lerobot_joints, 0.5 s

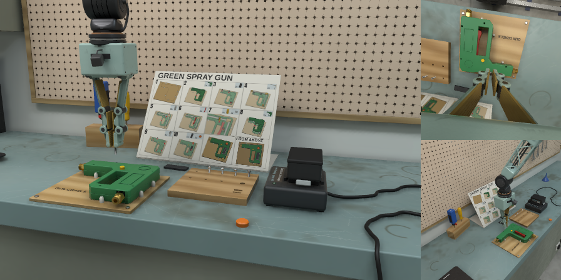R joints -8 45 102 -2 33 9, 811 100 113, 1 -1 -100, 0 100 -1, 8. Torso joints 164. Camera -65 -395 349, 94 25 -24, 26 -97 1
{"j1.pos": -7.6, "j2.pos": 44.6, "j3.pos": 101.8, "j4.pos": -1.6, "j5.pos": 33.5, "j6.pos": 9.0, "grip.pos": 4, "t1.pos": 163.6}

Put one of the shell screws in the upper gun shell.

{"j1.pos": -11.5, "j2.pos": 44.7, "j3.pos": 103.3, "j4.pos": -0.3, "j5.pos": 32.1, "j6.pos": 11.8, "grip.pos": 0, "t1.pos": 163.6}
